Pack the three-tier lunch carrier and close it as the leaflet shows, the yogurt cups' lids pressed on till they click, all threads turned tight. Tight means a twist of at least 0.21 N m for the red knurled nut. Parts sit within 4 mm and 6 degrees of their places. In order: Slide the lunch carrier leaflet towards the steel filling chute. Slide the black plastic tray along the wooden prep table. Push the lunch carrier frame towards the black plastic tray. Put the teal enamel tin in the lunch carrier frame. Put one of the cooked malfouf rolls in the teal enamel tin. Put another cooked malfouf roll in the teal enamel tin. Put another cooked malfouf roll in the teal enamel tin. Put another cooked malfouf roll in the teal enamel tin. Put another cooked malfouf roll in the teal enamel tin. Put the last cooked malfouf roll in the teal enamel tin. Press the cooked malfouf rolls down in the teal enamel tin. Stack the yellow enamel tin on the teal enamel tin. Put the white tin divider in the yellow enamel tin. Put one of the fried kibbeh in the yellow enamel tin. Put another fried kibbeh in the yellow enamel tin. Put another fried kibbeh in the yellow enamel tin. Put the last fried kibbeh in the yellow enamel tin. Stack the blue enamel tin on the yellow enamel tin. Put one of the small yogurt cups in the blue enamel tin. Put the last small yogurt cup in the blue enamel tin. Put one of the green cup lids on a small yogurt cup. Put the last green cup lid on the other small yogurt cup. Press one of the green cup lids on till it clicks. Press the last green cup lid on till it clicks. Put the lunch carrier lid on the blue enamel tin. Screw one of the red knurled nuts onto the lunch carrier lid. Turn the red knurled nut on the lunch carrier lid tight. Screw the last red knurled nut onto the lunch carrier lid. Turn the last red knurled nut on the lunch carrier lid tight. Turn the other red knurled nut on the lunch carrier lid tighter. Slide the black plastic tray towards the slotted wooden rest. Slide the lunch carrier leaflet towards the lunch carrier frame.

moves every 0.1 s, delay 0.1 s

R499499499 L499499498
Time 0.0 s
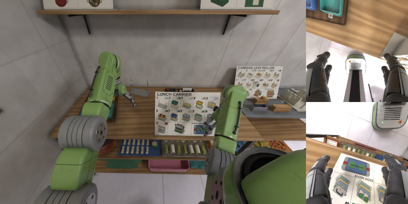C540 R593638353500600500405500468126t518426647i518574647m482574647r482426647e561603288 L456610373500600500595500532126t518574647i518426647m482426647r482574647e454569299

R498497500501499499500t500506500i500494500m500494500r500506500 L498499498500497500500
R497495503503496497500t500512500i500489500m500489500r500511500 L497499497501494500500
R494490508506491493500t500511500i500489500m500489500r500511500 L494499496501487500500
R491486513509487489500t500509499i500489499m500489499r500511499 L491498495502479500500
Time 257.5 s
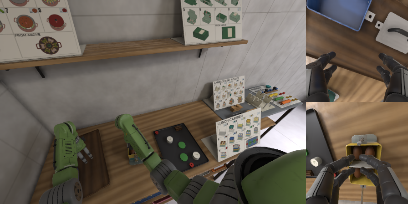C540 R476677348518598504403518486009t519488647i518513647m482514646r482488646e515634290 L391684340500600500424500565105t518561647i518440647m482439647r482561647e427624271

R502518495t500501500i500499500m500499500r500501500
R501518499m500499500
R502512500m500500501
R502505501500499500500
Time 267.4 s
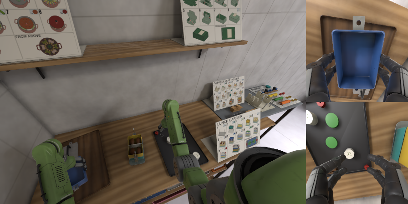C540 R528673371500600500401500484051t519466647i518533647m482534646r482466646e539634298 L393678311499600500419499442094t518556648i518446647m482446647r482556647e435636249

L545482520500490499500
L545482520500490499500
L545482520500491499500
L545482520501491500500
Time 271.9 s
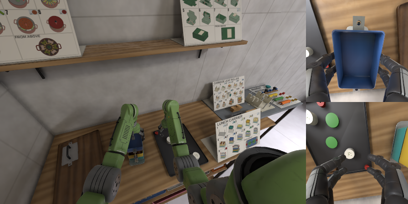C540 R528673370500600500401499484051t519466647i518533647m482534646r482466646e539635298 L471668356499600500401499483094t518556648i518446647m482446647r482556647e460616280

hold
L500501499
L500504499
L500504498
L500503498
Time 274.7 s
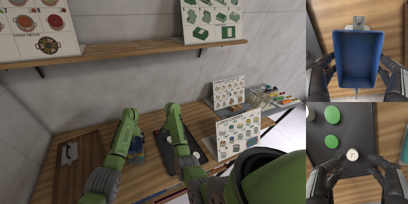C540 R534684374500600499401499484051t519466647i518534647m482534646r482466646e541638299 L472675356499600500401499483099t518559647i518443647m482443647r482559647e460619279

R506511502 L499486498t500503500i500497500m500497500r500503500
R502504500 L498475498r500501500
L496470497
L489474496t500499500i500499500
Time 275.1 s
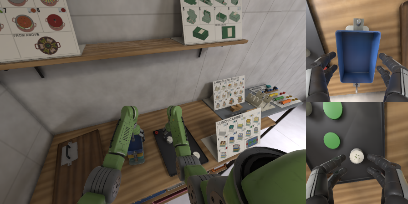C540 R536689375499600499401499484051t519466647i518534647m482534646r482466646e542638299 L471669356499600500401499483106t518562647i518440647m482440647r482561647e460617279

L478484494t500499499m500499499
L466495491
L456502488
L451505487i500499499m500499500
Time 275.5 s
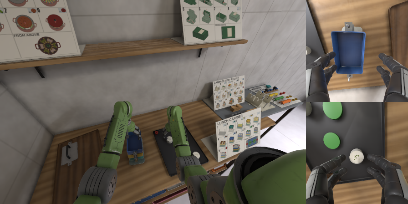C540 R536689375499600500401499484051t519466647i518534647m482534646r482466646e541638299 L460662354499600501401499483105t518561646i518440647m482440646r482561647e454616277

L450506487
L450507487
L449506487
Re500500502 L449506487e480499494
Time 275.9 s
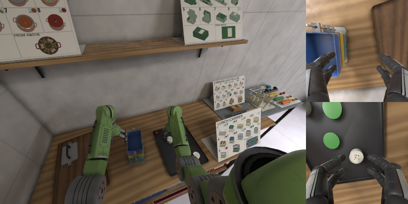C540 R536689375500600500401499484051t519466647i518534647m482534646r482466646e542638299 L441665349500600500401500483106t518561646i518439646m482439647r482561647e447618273

L450506487500500500500
L450506487
L450506487
L450506487
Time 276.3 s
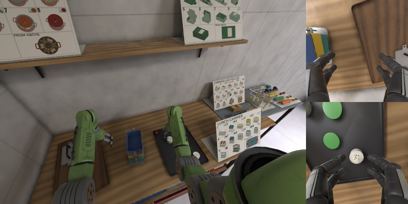C540 R536689375500600500401499484051t519466647i518534647m482534646r482466646e542638299 L419668344500600500401500483106t518561646i518439646m482439647r482561647e439618270

L451506487
L454505488
L460505489
L472503492
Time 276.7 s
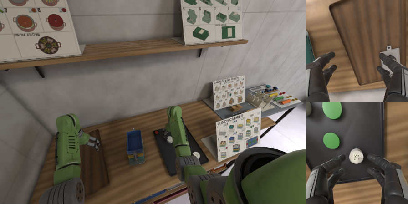C540 R536689375500600500401500484051t519466647i518534647m482534646r482466646e542638299 L398671340500600500401500483106t518561646i518439646m482439647r482561647e430618270

L483501495
L493500497500500500500
L499499498
hold
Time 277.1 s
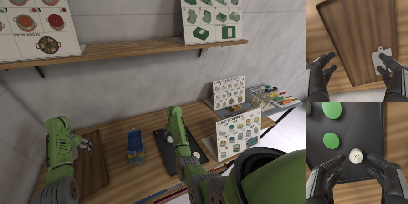C540 R536689375500600500401500484051t519466647i518534647m482534646r482466646e542638299 L389672338500600500401500483106t518561646i518439646m482439647r482561647e426617270

hold
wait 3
L501499499
hold
hold
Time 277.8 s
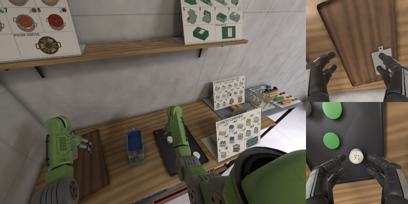C540 R536689375500600500401500484051t519466647i518534647m482534646r482466646e542638299 L389672338500600500401500483106t518561646i518439646m482439647r482561647e426617270

hold
R500505499
R500511499
R501518499
R502523499501500500500
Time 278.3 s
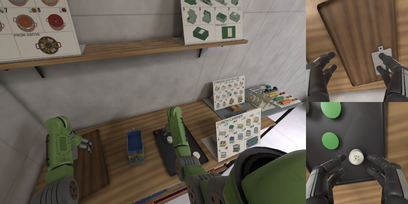C540 R536691375500600500401500484051t519466647i518534647m482534646r482466646e542639299 L389672338500600500401500483106t518561646i518439646m482439647r482561647e426617270

R502520499
R501512499
R500505499
hold
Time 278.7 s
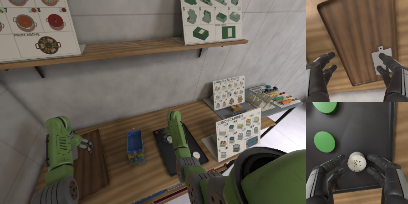C540 R537700375500600500401500484051t519466647i518534647m482534646r482466646e542640298 L389672338500600500401500483106t518561646i518439646m482439647r482561647e426617270

hold
hold
Rt500503500i500497500m500498500r500503500
Rt500505500i500495500m500495500r500505500
Rt500505500i500495500
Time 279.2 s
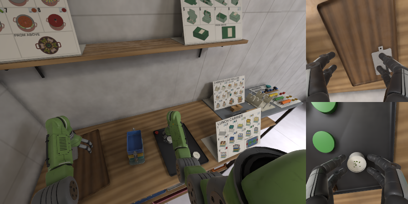C540 R537700375500600500401500484049t519467647i518533647m482533646r482467646e542640298 L389672338500600500401500483106t518561646i518439646m482439647r482561647e426617270

Rt500505500i500494500m500495500r500505500
Rt500505500i500494500m500495500r500505500
Rt500505500i500494500m500495500r500505500
Rt500505500i500494500m500495500r500505500
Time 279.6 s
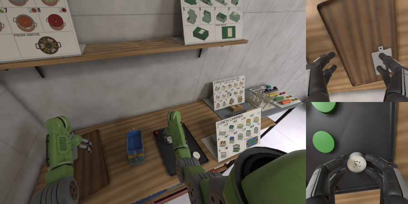C540 R537700375500600500401500484036t519474647i518526647m482527646r482473646e542640297 L389672338500600500401500483106t518561646i518439646m482439647r482561647e426617270

Rt500505500i500494500m500495500r500505500
Rt500501499i500499499m500495500r500501500
Rt500502499i500496498m500498499r500502499
Rt500506498i500491497m500494498r500507498
Rr500508498
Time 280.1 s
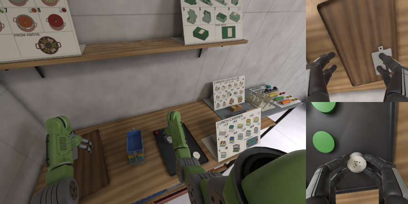C540 R537700375500600500401500484032t519476647i518523647m482523647r482475647e542640298 L389672338500600500401500483106t518561646i518439646m482439647r482561647e426617270

R501498499
R501493499
R500486499m500494498
R499475499
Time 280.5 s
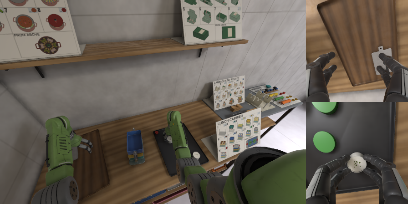C540 R537699375500600500401500485030t519477647i518523646m482523646r482477646e542640297 L389672338500600500401500483106t518561646i518439646m482439647r482561647e426617270

R497465498
R488460495
R477462492t500506498i500491497m500493498r500508497
R468464491t500507498i500490497m500492498r500510497
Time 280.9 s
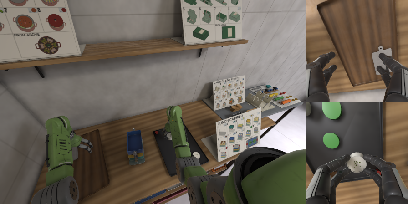C540 R533684374500600501401500485029t519477647i518522646m482523646r482477646e540638298 L389672338500600500401500483106t518561646i518439646m482439647r482561647e426617270

R462467489i500489497m500491498
R459468488
R459469488499499500500
R459469489
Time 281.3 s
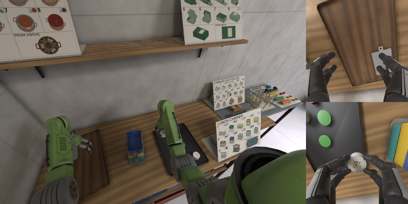C540 R519671370500600501401500485029t519478646i518522646m482523646r482477646e535635298 L389672338500600500401500483106t518561646i518439646m482439647r482561647e426617270

R458472488
R456477487t499505499i500493499m500494499r500506499
R454483486
R452490486i500492498
